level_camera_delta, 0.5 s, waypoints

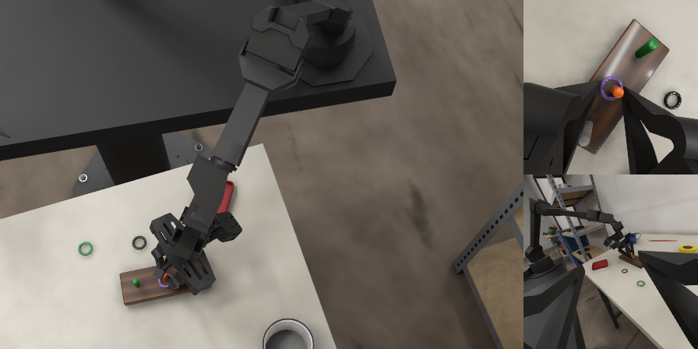R -452 1144 532, 94 6 -33, -33 -1 -95, 66. L -163 1308 356, -32 92 -21, -57 -1 82, 27. Camera 1339, 1 92 39, 100 -1 0

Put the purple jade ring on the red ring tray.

R500500500 L505448515500500499496
